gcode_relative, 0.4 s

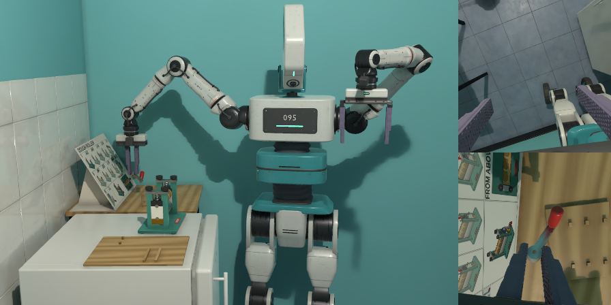R 12 -699 127, 0 0 -100, -14 99 0, 21. L 353 263 346, 0 0 -100, 0 -100 0, 128. Base. Camera 2016 180 607, -96 -21 -18, -21 98 -1

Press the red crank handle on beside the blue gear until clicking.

T1 G91 G1 X28.8 Y48.6 Z-5.9 A5.5 B-9.3 C-1.8 S0.4
